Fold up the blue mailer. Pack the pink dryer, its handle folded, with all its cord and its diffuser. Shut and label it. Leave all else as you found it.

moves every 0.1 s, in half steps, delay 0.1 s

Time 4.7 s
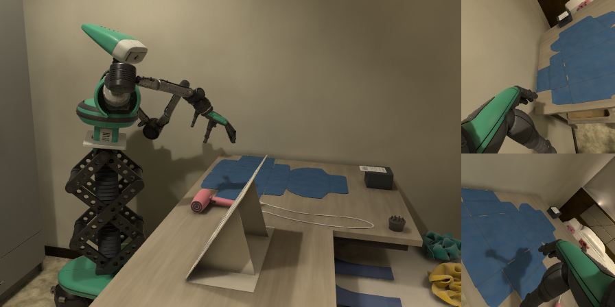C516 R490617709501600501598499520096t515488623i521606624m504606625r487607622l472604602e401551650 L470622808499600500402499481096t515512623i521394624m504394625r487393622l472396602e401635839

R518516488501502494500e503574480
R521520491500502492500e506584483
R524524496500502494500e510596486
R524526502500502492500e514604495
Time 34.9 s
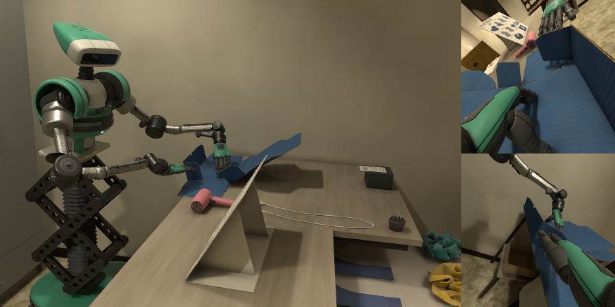C516 R448664701517594528548467581029t556604574i527643597m505652604r482645597l460623585e364625618 L489667750503600498490502600096t516513622i521394624m504393625r487393622l472396602e411624799

R546488563485454509500 Lm502505503
R523498539493472504500m500502498r500499500 Lt500495501m502505502
R500502494504506499500m500500499
R472514449512532493500 L491534502
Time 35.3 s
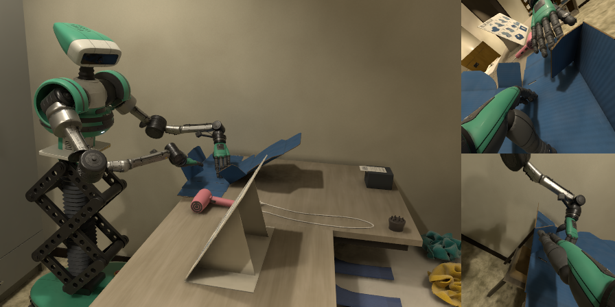C516 R452662707511596526538472588030t556604574i526644597m504653602r482644597l460623585e375624624 L490667750502600498490502600096t516513622i521394624m504393625r487393622l472396602e411624799

R450524427517542490500i501500500 Lt499495501
R434532421517542490500
R425538421518542488500 Lm502506502
R441530441515530491500
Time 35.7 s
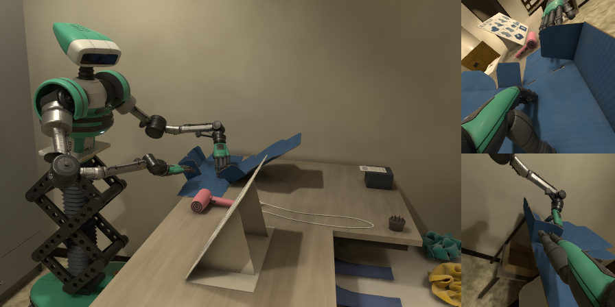C516 R441667694525591532556460573029t556604574i527644597m504653602r482644597l460623585e350624611 L489667750503600498490502600096t515513622i521394624m504393625r487393622l472396602e411624799

R471516470507514496500 Lt499495501
Lm503506502
hold
hold
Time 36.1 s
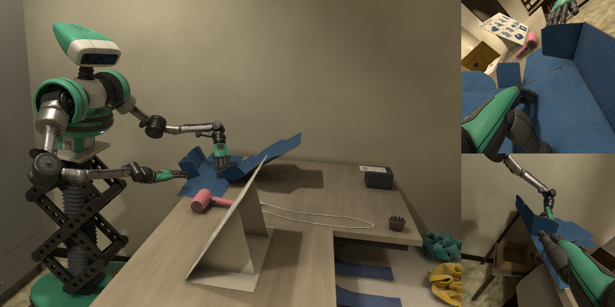C516 R437669690529590533559456568029t556604574i527644597m504653602r482644597l460623585e344622609 L489667750502600498490502599096t515513622i521394624m504393625r487393622l472396602e411624799

R502502500
Lm503507502
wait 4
R473532510506518493500
R443562521511532488500
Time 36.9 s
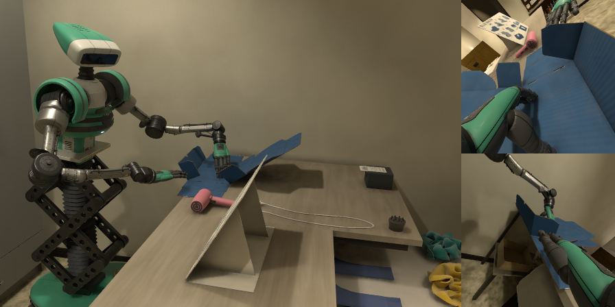C516 R433672691534588533563453562029t556604574i527644597m504653602r482644597l460623585e341624609 L490667750502600498490502599096t516513622i521394624m504393625r487393622l472396602e411624799

R433586528514534487500 Lm503507503
R452590525509530488500
R480584520506524493500
R508566517503516497500 Lm503508502
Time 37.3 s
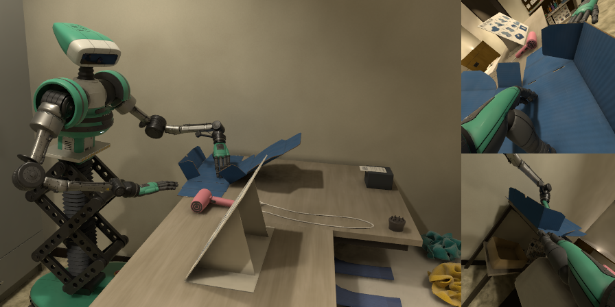C516 R426687696545583532569445547029t556604574i527644597m504653602r482644597l460623585e321635625 L489667750503600498490503599096t515512622i521394624m504393626r487393622l472396602e411624799

R534536513500510498500 Lm503508502
R545512509500508500500
R548490506500506502500
R545476503497504503500
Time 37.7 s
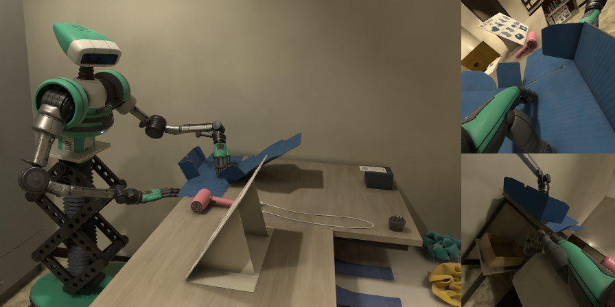C516 R433690697548583529571444543029t556604574i527644597m504653602r482644597l460623585e324640633 L489667750503600498490503599096t515513622i521394624m504393625r487393622l472396602e411624799

R545458493497496505500
R552442482494484507500m500499501 Lm503508502
R562436477494470509500e612450403
R568440476493462511500e632432404
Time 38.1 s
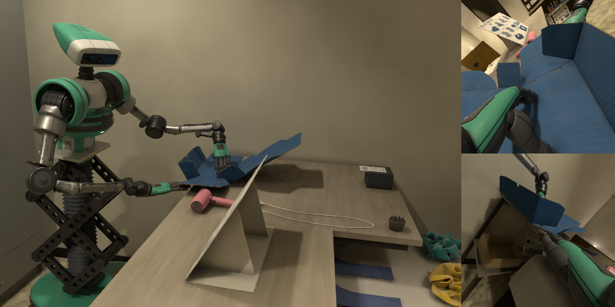C516 R442681695541586530568449552028t556604574i527642598m505652603r482644597l460623585e337637625 L489667750503600498490502599096t515513622i521394624m504393625r487393622l472396602e411624799

R574442478491458512500m499502499e631432432
R576440486491458512500m500502499e617446470
R576440503494458509500i499503497m500501499 Lm503508502
R576444519494460507500i499503496m500499500
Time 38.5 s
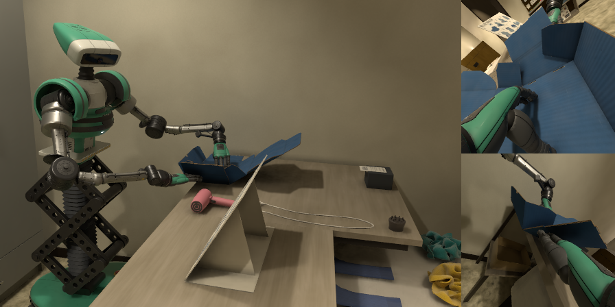C516 R458668692524591534552459575028t556604574i527642598m505651605r482644597l460623585e361626617 L489667750503600498490502599096t515513622i521394624m504393625r487393622l472396602e411624799

R571454537492464506500
R565464552490470506500m500503496
R551482567490482508500m500506494
R536496567490492506500i500499501m499506493 Lt498495501
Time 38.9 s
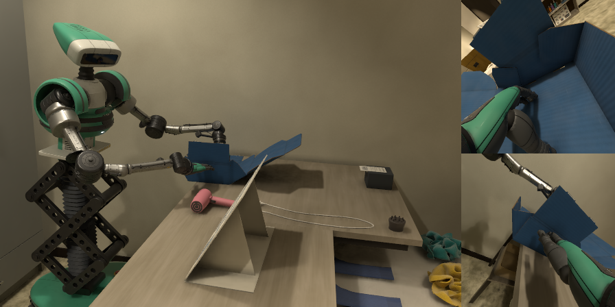C516 R469662702514594531539466586029t556604574i526645595m505651605r482644597l460623585e380623627 L489667750503600498490502599096t515513622i521394624m504393625r487393622l472396602e411624799

R504504526498502501500m499506494 Lm503509503
R470508474507510496500m499505494
R442516444512516495500
R431522447510516494500m501502496e408512433
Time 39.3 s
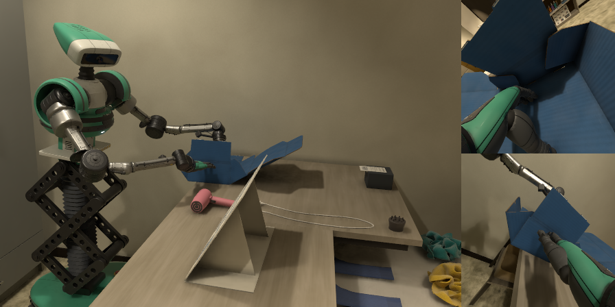C516 R462663698519592535543461581030t556604574i526644596m503654602r482644597l460623585e374625624 L489667750503600498490503599096t515513622i521394624m504393625r487393622l472396602e411624799

R425530462507514496500m502502498e412504442 Lm502509502
R422532476505514497500m502503496
R417522487502510499500
R413508494502508500500m501502496
